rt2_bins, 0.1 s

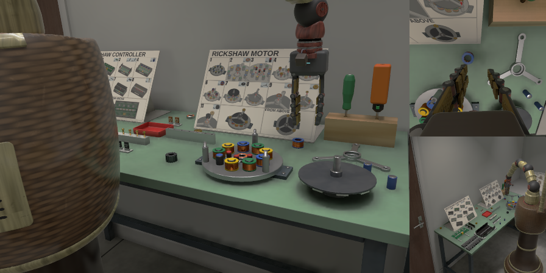R 230 -674 99, -1 -1 -100, -57 -82 1, 43. Base. Camera -624 -291 361, 94 -10 -32, -13 -99 -5

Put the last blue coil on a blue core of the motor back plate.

0 134 130 120 128 129 143 171 128 128 128
